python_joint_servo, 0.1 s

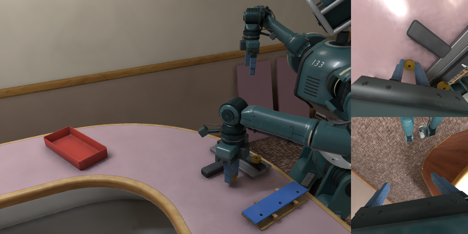R joints 127 52 -93 126 -56 97 -104, 304 -178 177, 0 0 -100, 0 100 0, 110. L joints 95 69 -93 103 -88 92 0, 438 362 28, 0 1 -100, -56 -83 0, 28. Torso joints 473. Base. Camera 541 1084 590, 6 -89 -45, -100 -5 -5
right.servo_j([2.219, 0.908, -1.631, 2.205, -0.981, 1.694, -1.819])
right.gripper.move(0.110)
left.servo_j([1.667, 1.205, -1.615, 1.799, -1.530, 1.613, -0.002])
left.gripper.move(0.028)
torso.move(0.473)
base.move(0.000, 0.000, 0.000)

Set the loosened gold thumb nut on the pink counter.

left.servo_j([1.646, 1.214, -1.618, 1.802, -1.537, 1.581, -0.008])
left.gripper.move(0.040)
